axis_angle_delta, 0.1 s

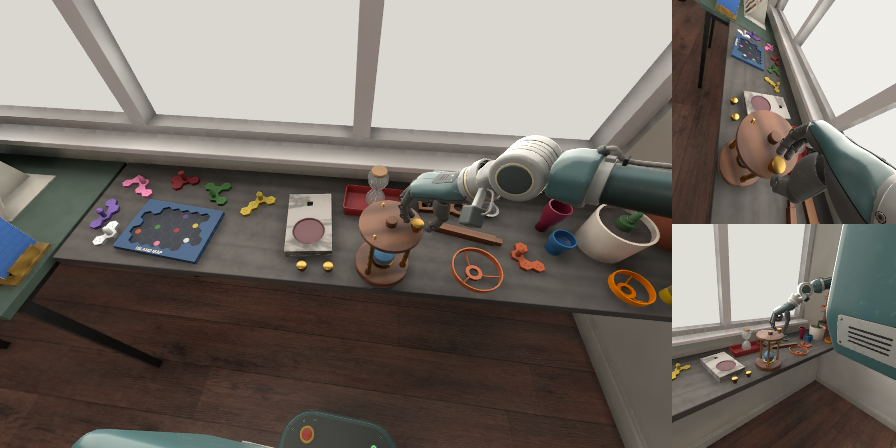R 505 -92 200, 1 1 -100, 51 86 1, 29, tips 15 24 124, 24 69 125, 6 69 125, -10 40 66, -21 39 59. Base. Camera 126 9 662, 59 11 -80, 18 -98 0

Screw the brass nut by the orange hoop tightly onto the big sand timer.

position: 0.0 0.0 -0.1; rotation: -0.01 0.00 1.00 17.6; gripper: 3.0; thumb: 0.0 0.1 0.0; index: 0.0 0.0 0.0; middle: 0.0 -0.1 0.0; ring: 0.0 0.0 -0.1; little: 0.0 0.0 0.0
base: 0.0 0.0 0.0
